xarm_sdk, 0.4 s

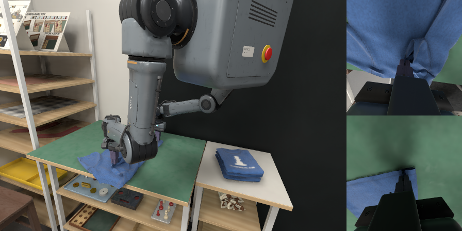R 536 -128 31, 0 0 -100, -83 -56 0, 3. L 426 207 44, -1 0 -100, -83 -56 1, 3. Base. Camera -332 464 571, 73 -60 -33, -62 -78 7
right.set_servo_cartesian([535.7, -128.0, 30.7, 179.8, 0.0, -56.0])
right.set_gripper_position(27)
left.set_servo_cartesian([425.9, 207.3, 44.4, 179.7, 0.5, -55.7])
left.set_gripper_position(27)
base.move(0.0, 0.0, 0.0)

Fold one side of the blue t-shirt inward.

right.set_servo_cartesian([536.6, -127.8, 26.1, 179.9, 0.0, -56.1])
right.set_gripper_position(0)
left.set_servo_cartesian([427.2, 209.4, 27.4, 179.8, 0.4, -55.6])
left.set_gripper_position(11)
base.move(0.1, 0.2, 0.0)
